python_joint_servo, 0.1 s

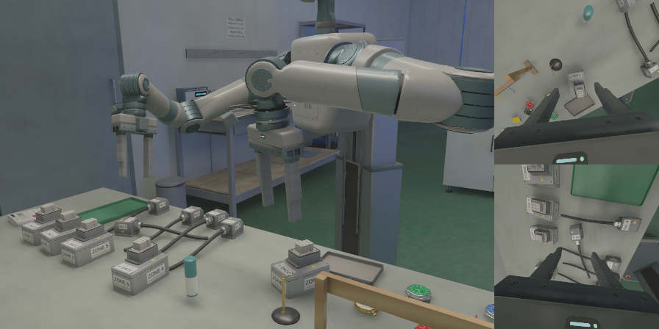R joints 64 10 -52 85 -118 100 -66, 679 28 176, 9 28 -96, -81 -54 -23, 74. L joints 37 80 -32 121 -90 102 47, 414 485 190, -10 -2 -100, 17 -98 1, 89. Torso joints 744. Camera 703 1194 468, -29 -93 -24, -95 31 -3
right.servo_j([1.118, 0.182, -0.909, 1.476, -2.060, 1.743, -1.151])
right.gripper.move(0.074)
left.servo_j([0.639, 1.403, -0.559, 2.110, -1.570, 1.775, 0.817])
left.gripper.move(0.089)
torso.move(0.744)

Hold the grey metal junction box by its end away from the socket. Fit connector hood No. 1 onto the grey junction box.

right.servo_j([1.174, 0.111, -1.040, 1.377, -2.138, 1.761, -1.247])
right.gripper.move(0.066)
left.servo_j([0.631, 1.346, -0.591, 2.038, -1.595, 1.806, 0.794])
left.gripper.move(0.083)
